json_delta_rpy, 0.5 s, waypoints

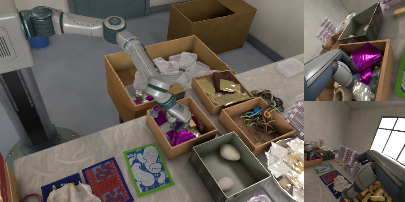R 518 -70 342, 17 56 -81, 85 33 41, 93, tips 15 -10 122, 21 103 119, 4 105 123, -13 105 119, -28 101 98. L 619 557 50, -3 1 -100, -65 -76 1, 0, tips 16 -32 120, 21 -46 118, 4 -45 122, -12 -47 119, -28 -61 108. Camera 1087 131 844, -59 37 -72, 47 88 6

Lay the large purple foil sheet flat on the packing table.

{"right": {"position": {"x": -0.1, "y": -0.1, "z": 0.0}}, "left": {"position": {"x": -4.6, "y": -6.2, "z": 101.0}, "rotation": {"roll": 5.2, "pitch": -4.3, "yaw": -0.2}, "thumb": {"thumb_x": 0.1, "thumb_y": -2.8, "thumb_z": -0.9}, "index": {"index_x": -0.3, "index_y": 1.5, "index_z": -0.7}, "middle": {"middle_x": 0.1, "middle_y": 0.2, "middle_z": -0.2}, "ring": {"ring_x": 0.0, "ring_y": 0.1, "ring_z": 0.0}, "little": {"little_x": 0.0, "little_y": -0.1, "little_z": 0.0}}}
